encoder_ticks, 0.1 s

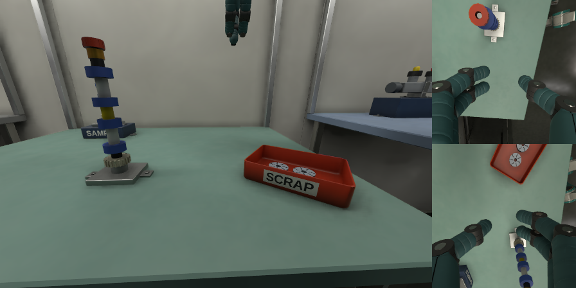R joints 130 68 -71 97 112 -105 -98, 494 -174 276, 1 0 -100, -94 35 -1, 31, tips 0 -25 145, 12 24 147, -12 23 147. L joints 137 64 -75 89 -65 106 -135, 504 153 311, 0 -1 -100, -97 25 -1, 37, tips 0 28 146, 12 -26 146, -12 -27 147. Torso joints 377. Base. Head -19 18. Camera 183 -30 164, 90 -31 -30, -32 -95 0
3532,2825,1245,3146,3322,852,928,31,0,-25,145,12,24,147,-12,23,147,3611,2777,1193,3056,1310,3257,512,37,0,28,146,12,-26,146,-12,-27,147,377,0,0,2048,1834,2250

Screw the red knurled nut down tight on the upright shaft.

done
